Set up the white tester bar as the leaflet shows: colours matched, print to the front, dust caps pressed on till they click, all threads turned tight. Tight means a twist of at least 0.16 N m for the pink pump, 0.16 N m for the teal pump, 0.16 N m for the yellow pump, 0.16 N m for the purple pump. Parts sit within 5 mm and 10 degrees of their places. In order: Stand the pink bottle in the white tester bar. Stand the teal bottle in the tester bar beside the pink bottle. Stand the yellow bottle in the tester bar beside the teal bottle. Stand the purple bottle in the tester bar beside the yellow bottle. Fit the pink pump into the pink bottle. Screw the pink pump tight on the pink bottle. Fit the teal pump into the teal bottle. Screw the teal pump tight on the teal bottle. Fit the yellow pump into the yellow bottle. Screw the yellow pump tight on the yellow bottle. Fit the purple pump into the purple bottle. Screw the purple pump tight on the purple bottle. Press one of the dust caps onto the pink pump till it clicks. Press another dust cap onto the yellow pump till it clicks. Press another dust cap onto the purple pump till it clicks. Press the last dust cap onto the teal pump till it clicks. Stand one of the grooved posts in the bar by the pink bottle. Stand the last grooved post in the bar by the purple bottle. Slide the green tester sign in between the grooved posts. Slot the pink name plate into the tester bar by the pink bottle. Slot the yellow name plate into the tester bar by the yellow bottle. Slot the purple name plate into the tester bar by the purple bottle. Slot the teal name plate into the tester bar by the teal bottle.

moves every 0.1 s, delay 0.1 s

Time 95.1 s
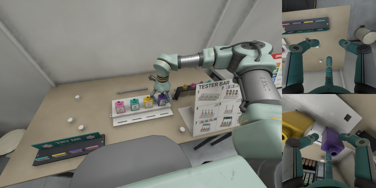C548 R532620350510599498597491523058t500462646i532518646m468518646e590542328 L372575281500600499420500440058t500537647i532482646m467482647e356543219 E488548

R495471498t500490501
R497460498500501499500t500494501
R502458500500502500500t500498500
R508463501500503500500t500506500
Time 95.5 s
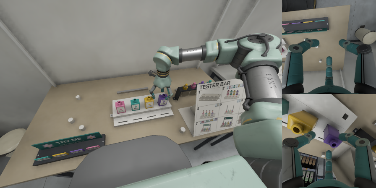C548 R532610350511599498597490523064t500453648i532518646m468518646e590536327 L373575281500600499420500440058t500537647i532482646m467482647e357543219 E488548

R515471504500504500500t500509499
R520477507500505501500t500508499
R526484510500506501500
R531489512501507501500t500502500
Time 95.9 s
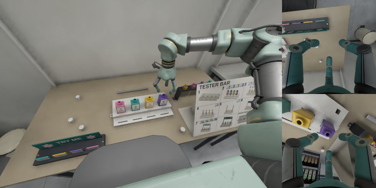C548 R537600352510599497598491517058t500462647i532518646m468518646e594530324 L373575281500600499420500440058t500537647i532482646m467482647e356543219 E488548

R541494516501510502500
R552497521501514503500
R563499525501517503500
R568499528502518503500
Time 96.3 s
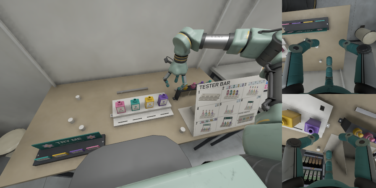C548 R553598359506600497600494503058t500463647i532518646m468518646e603530319 L373575281500600499420500440058t500537647i532482646m467482647e357543219 E488548

R570499529502518503500
R569499528503517503500
R562499525502515502500
R552500521502512502500
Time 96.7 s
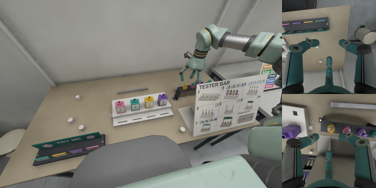C548 R577598370501600498598498480058t500463647i532518646m468518646e613533311 L373575281500600499420500440058t500537647i532482646m467482647e356543219 E488548

R536507514502508501500
R522515508502505500500
R509521503
R503521501500501500500
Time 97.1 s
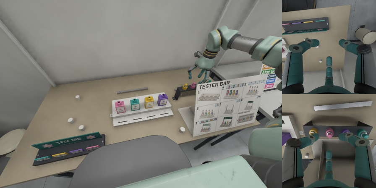C548 R590601375500600500595500470058t500463647i532518646m468518646e616536309 L373575281500600499420500440058t500537647i532482646m467482647e356543219 E488548

R500514499500501500500
hold
hold
hold
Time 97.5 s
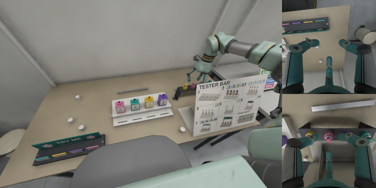C548 R590606375500600500595500469058t500463647i532518646m468518646e616539310 L373575281500600499420500440058t500537647i532482646m467482647e356543219 E488548

R500499499
hold
R500502499t500505500i496498501m504498501
R499507498
R499515498t500505500i496498500m504498500
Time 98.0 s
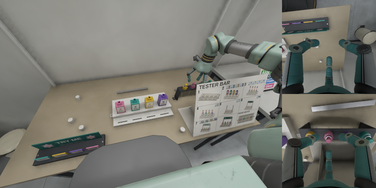C548 R590607375500600500595500469056t500464647i531518647m469518646e616540310 L373575281500600499420500440058t500537647i532482646m467482647e356543219 E488548

R500521498t500506499i492496498m507496498
R501521498t500501500i498499500m501499500
R501516499
R500509499
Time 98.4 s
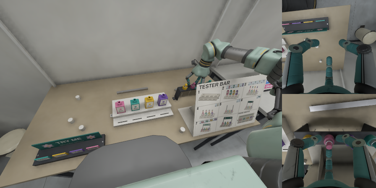C548 R590614375500600500595500469043t500470646i525515646m474515646e616543310 L373575281500600499420500440058t500537647i532482646m467482647e356543219 E488548

hold
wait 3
R501499499
Rt500504500i496497500m504498500
Rt500505500i495497500m505498500
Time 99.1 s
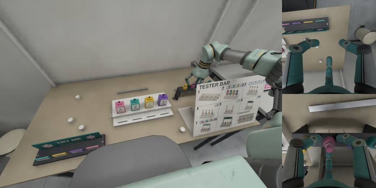C548 R590616375500600500595500469045t500469647i526515647m473515647e616544311 L373575281500600499420500440058t500537647i532482646m467482647e356543219 E488548

Rt500505500i495497500m505498500
Rt500505500i495497500m505497500
Rt500505500i495497500m505497500
Rt500505500i495497500m505497500
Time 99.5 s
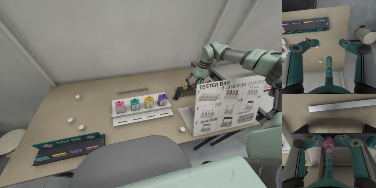C548 R590616375500600500595500469033t500475647i521512647m478513647e616544310 L373575281500600499420500440058t500537647i532482646m467482647e356543219 E488548

Rt500505500i494497500m505497500
Rt500503499i495497498m504498498
Rt500507496i489494494m510494494
Rt500512494i483490490m516491491
